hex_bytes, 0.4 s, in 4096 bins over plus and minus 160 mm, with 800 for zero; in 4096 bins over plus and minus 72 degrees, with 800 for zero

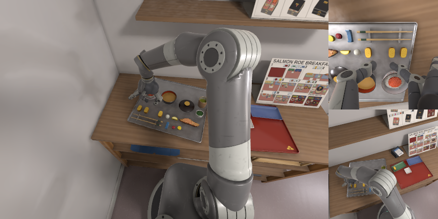R -84 652 520, 0 100 -1, -93 0 37, 35, tips 0 -30 176, 30 125 157, 0 28 178, -30 118 163. Base. Camera 766, 0 82 57, 100 0 0

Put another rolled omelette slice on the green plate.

86F924A018097F57A2C518008008008008008008008008008008257DC800800800
